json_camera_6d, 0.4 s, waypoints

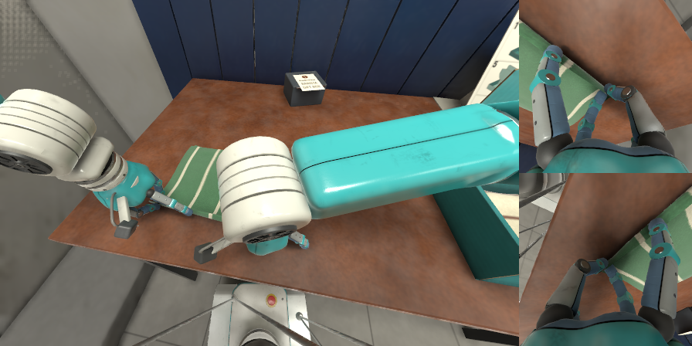R 11 115 333, 5 46 88, 29 -85 43, 0, tips 0 -4 122, 76 0 122, 0 7 123, -76 0 122. L -220 63 371, 5 48 87, -29 85 -45, 0, tips 0 7 124, 76 0 122, 0 -6 123, -75 0 122. Base. Head 0 52. Camera 352, 0 -61 -79
{"right": {"position": [0.011, 0.115, 0.333], "rotation": [-0.957, -0.233, 0.175, 0.287, -0.855, 0.432], "gripper": 0.000, "thumb": [0.000, -0.004, 0.122], "index": [0.076, 0.000, 0.122], "middle": [0.000, 0.007, 0.123], "ring": [-0.076, 0.000, 0.122]}, "left": {"position": [-0.220, 0.063, 0.371], "rotation": [0.957, 0.229, -0.179, -0.287, 0.845, -0.451], "gripper": 0.000, "thumb": [0.000, 0.007, 0.124], "index": [0.076, 0.000, 0.122], "middle": [0.000, -0.006, 0.123], "ring": [-0.075, 0.000, 0.122]}, "base": [0.000, 0.000, 0.000], "head": [0.001, 0.908]}

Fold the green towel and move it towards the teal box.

{"right": {"position": [0.017, 0.130, 0.322], "rotation": [-0.957, -0.229, 0.179, 0.289, -0.817, 0.499], "gripper": 0.000, "thumb": [0.000, 0.011, 0.112], "index": [0.076, 0.000, 0.122], "middle": [0.000, -0.017, 0.106], "ring": [-0.076, 0.000, 0.121]}, "left": {"position": [-0.214, 0.077, 0.359], "rotation": [0.957, 0.232, -0.177, -0.290, 0.809, -0.511], "gripper": 0.000, "thumb": [0.000, -0.011, 0.112], "index": [0.075, 0.000, 0.122], "middle": [0.000, 0.017, 0.107], "ring": [-0.076, 0.000, 0.122]}, "base": [0.000, 0.000, 0.000], "head": [0.001, 0.908]}
